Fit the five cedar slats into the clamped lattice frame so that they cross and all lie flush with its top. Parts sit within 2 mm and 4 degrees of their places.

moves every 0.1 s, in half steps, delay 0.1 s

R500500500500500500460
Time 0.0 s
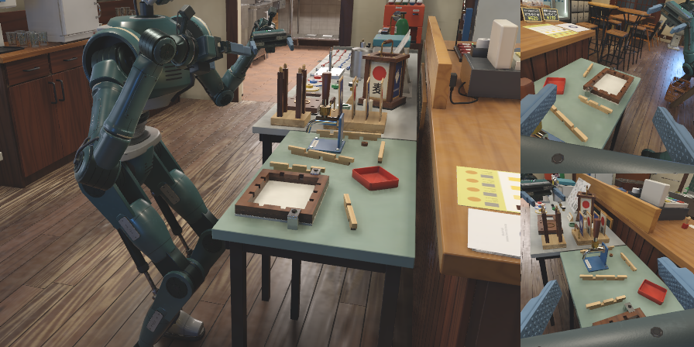C521 R482548562565524572575465444110e410600515 L511558675512520403401508489110e463609738

R503504503499498501460
R508510506496494504460
R516522512492486510460
R525534521488480514460
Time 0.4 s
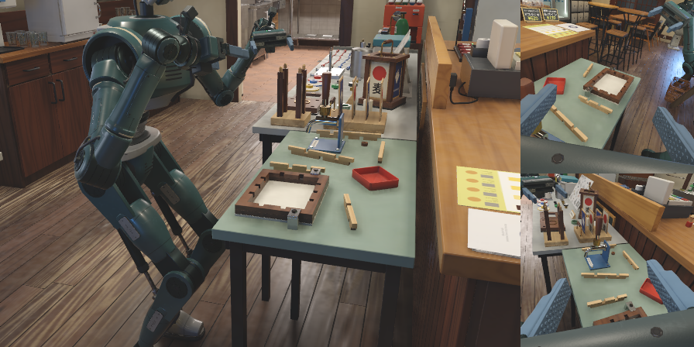C521 R484550563562527574578466447083e411599514 L511558675512520403401509489110e463609738

R530544527484474515460
R533546527479472516467
R534546526479472516500
R534546526478472515500
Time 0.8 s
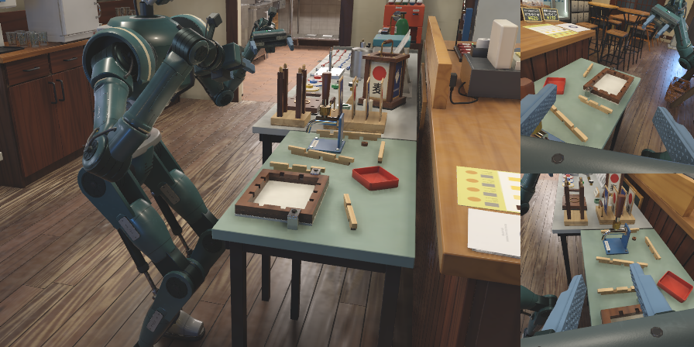C521 R490559568543542580590470467047e418593511 L511558675512520403401508489110e463609738

R531546525478470512500
R531546525477470510500
R530546524476472509500
R532546523474472507500
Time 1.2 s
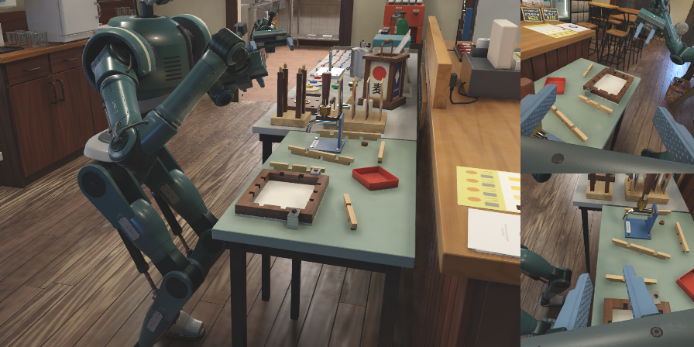C521 R497569573522558579596475492036e432589512 L511558675512520403401508489110e463609738

R532544520476470506500
R533542521476470506500e560474521
R533542521476472503500e552460512
R533542518475472499500e545452508
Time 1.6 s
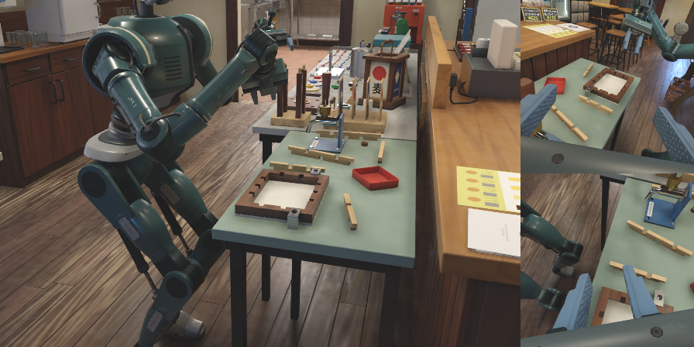C521 R503578577502571570597480517036e446585517 L512558675512520403401508489110e463609738

R533542516475472499500e543454512
R533540516475470499500e545452516
R532540517476470497500e546458523
R533540516476470495500e543462526
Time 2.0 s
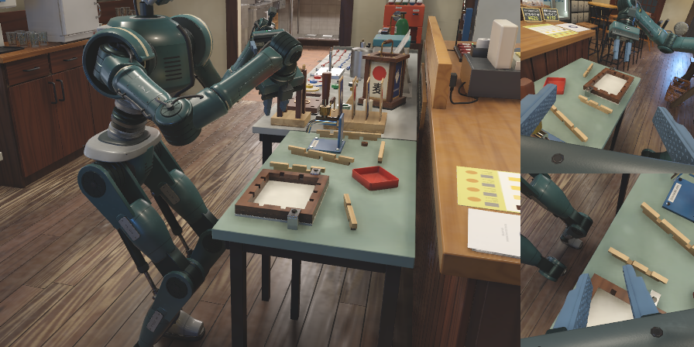C521 R510587581489583555590485541036e456575519 L511558675512520403401508489110e463609738

R535540517476472492500e540466529
R536540516476472492500e540464532
R536538516478470490500e537470534
R538538514479470489500e535482538
